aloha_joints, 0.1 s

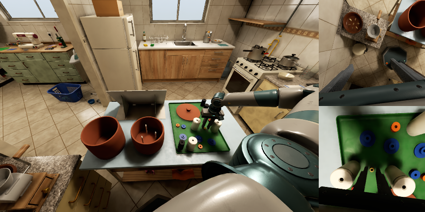R joints 81 94 -113 114 -103 62 -118, 352 -581 35, -1 0 -100, 62 78 0, 28. L joints 12 122 9 114 128 -96 25, 366 482 501, 0 0 -100, 0 -100 0, 128. Torso joints 819. Base. Head -31 43. Camera 124 -43 690, 63 -37 -68, -51 -86 0
[0.218, 2.126, 0.156, 1.994, 2.231, -1.671, 0.441, 1.00, 1.419, 1.634, -1.964, 1.987, -1.796, 1.075, -2.060, 0.22, 0.819, 0.000, 0.000, 0.000, -0.538, 0.752]

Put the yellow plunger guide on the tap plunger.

[0.219, 2.126, 0.155, 1.994, 2.231, -1.671, 0.441, 1.00, 1.402, 1.623, -1.977, 1.979, -1.809, 1.045, -2.050, 0.22, 0.819, 0.000, 0.000, 0.000, -0.537, 0.752]
